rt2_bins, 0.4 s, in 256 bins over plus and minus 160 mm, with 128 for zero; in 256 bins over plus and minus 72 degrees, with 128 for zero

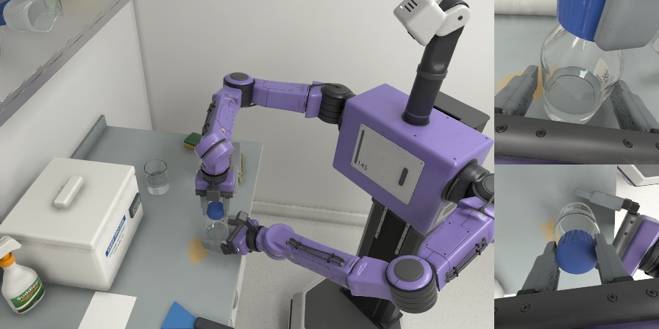R 515 -220 131, 0 0 -100, -75 66 0, 46. L 514 -222 37, 37 -85 -37, -92 -40 0, 94. Camera 923 433 958, -47 -60 -65, -80 60 3

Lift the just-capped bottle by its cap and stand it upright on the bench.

0 128 128 131 128 128 128 158 114 162 138 129 129 128 1
